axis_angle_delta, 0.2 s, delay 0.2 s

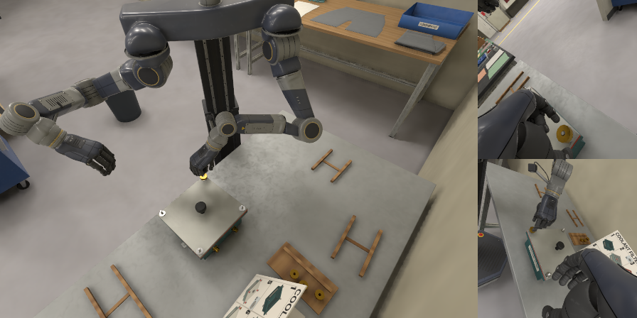R 267 -436 322, 0 -1 -100, 26 97 -1, 40, tips 15 19 124, 21 74 126, 4 74 125, -13 75 122, -28 76 109. L 233 -132 149, -1 1 -100, -23 97 1, 26, tips 15 -18 124, 15 -75 125, 7 -44 74, -10 -40 66, -21 -39 60. Base. Camera 855 -88 916, -64 10 -76, 22 97 -5

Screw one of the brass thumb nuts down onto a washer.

right position: 0.0 0.0 0.0; gripper: 4.0; thumb: 0.0 0.0 0.0; index: 0.0 -0.1 0.0; middle: 0.0 0.0 0.0; ring: 0.0 0.0 0.0; little: 0.0 0.0 0.0
left position: 0.4 -0.4 0.0; rotation: -0.01 -0.04 1.00 16.5; gripper: 2.7; thumb: 0.1 0.0 0.0; index: 0.1 0.0 0.0; middle: 0.0 0.0 0.0; ring: 0.0 0.0 0.0; little: 0.1 0.0 -0.1
base: 0.0 0.0 0.0
